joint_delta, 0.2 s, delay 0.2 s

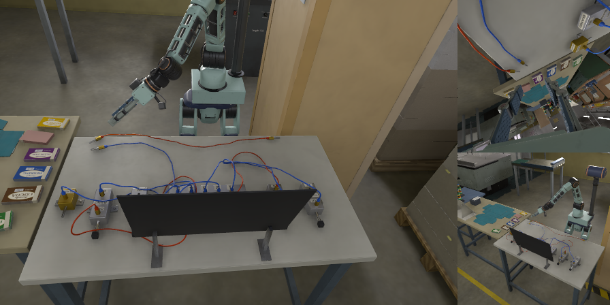R joints 7 17 -24 116 -68 31 -55, 441 -398 1090, 16 -74 -65, 97 -1 24, 58. Torso joints 372. Base. Camera 1406 -137 1809, -72 14 -68, 11 99 9

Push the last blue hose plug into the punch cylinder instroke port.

R477586443565168444721500
